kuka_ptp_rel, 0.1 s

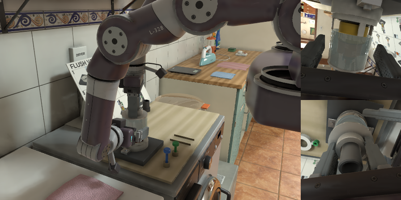R joints -23 52 19 76 -1 33 1, 491 -12 1010, 0 -1 -100, -38 92 -1, 51. L joints 6 86 15 67 -92 -75 13, 486 20 956, 13 -96 -26, 99 13 -1, 94. Torso joints 903. Base. Camera 86 666 1339, 43 -83 -35, -89 -46 2

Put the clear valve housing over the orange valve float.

R: GRIP(41.1)
L: PTP_REL {A1 -1.38, A2 -0.11, A3 0.13, A4 0.02, A5 1.36, A6 0.28, A7 -0.05}
